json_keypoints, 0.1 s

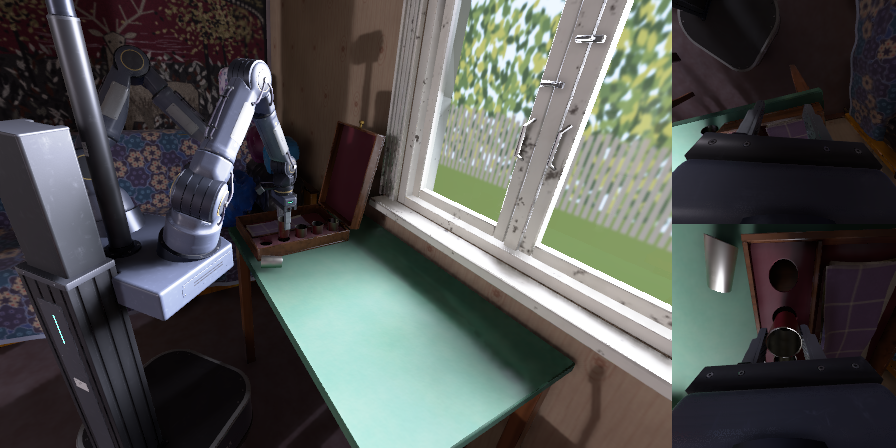R 426 -234 106, 0 0 -100, 58 81 0, 45. L 374 12 152, 0 0 -100, 85 52 0, 55. Base. Camera -550 -783 669, 84 30 -45, 36 -93 6
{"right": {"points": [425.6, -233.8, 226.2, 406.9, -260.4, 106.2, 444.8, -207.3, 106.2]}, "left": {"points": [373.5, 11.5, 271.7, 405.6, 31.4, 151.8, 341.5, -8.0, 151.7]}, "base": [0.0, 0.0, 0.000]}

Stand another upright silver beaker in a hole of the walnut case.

{"right": {"points": [425.6, -233.5, 225.0, 409.2, -257.0, 105.0, 442.6, -210.3, 105.0]}, "left": {"points": [373.5, 11.4, 272.0, 405.5, 31.3, 152.0, 341.4, -8.2, 151.9]}}
